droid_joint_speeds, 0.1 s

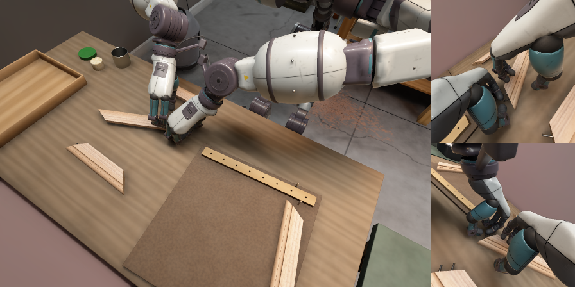R joints 138 65 -105 122 61 -53 50, 724 -224 36, 11 3 -99, 94 31 11, 53, tips 21 22 153, 31 98 155, 6 91 153. L joints 146 18 -117 101 81 -44 71, 732 -147 0, -18 -11 -98, -91 39 12, 3, tips 24 -41 133, 27 -75 135, 9 -54 93. Torso joints 293. Base. Camera 1097 162 640, -49 -28 -83, -53 85 3

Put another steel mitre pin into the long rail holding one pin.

[0.00, 0.00, 0.00, 0.00, 0.00, 0.00, 0.00, 0.54, 0.000, 0.000, 0.000, -0.004, -0.014, -0.002, 0.000, 0.000, 0.000, 0.00, 0.00, 0.00, -0.01, 0.01, 0.00, -0.01, 0.96, 0.000, 0.000, 0.000, 0.000, 0.000, 0.000, 0.000, 0.000, 0.000, 0.000, 0.000, 0.000, 0.00]
